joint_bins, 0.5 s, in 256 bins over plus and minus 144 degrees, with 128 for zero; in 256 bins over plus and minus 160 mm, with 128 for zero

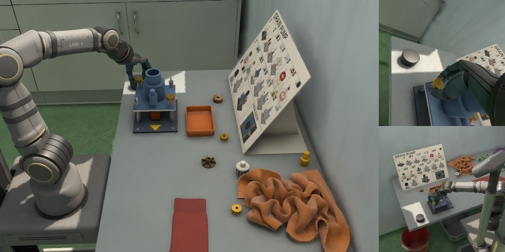R joints 9 -19 62 116 11 37 11, 269 352 105, 0 0 -100, 76 65 0, 26, tips 13 20 104, 17 58 105, 4 59 105. Torso joints 374. Base. Camera 410 -754 809, 1 77 -63, 100 -3 -1

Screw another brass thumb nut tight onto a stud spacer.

108 143 103 123 149 138 65 81 128 128 128 128 128 128 128 128 128 128 128 128 128
